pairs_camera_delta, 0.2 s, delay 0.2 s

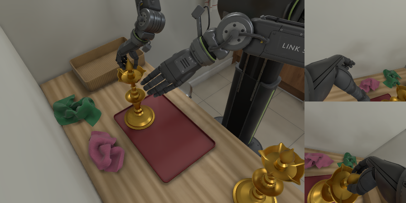R -87 -132 840, 8 66 75, -99 -4 14, 29, tips 11 18 105, 18 59 105, 3 60 106, -11 53 102, -23 54 92. L 19 -69 563, -36 17 92, 75 -53 39, 81, tips 13 10 103, 18 -89 104, 3 -90 105, -11 -90 102, -24 -88 86. Base. Camera 1696, -8 -66 -75

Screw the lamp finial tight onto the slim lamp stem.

R: position x=+1 y=-1 z=+0 rotation rx=-2.0 ry=-11.9 rz=-13.4 grip=+12 thumb thumb_x=+1 thumb_y=-7 thumb_z=-1 index index_x=+0 index_y=+7 index_z=+0 middle middle_x=+0 middle_y=+5 middle_z=+0 ring ring_x=+0 ring_y=+12 ring_z=+0 little little_x=+0 little_y=+12 little_z=+0 | L: position x=+0 y=-1 z=+1 rotation rx=-0.1 ry=+0.0 rz=+0.0 thumb thumb_x=+0 thumb_y=+0 thumb_z=+0 | base forward=+0 left=+0 turn_left=+0.0
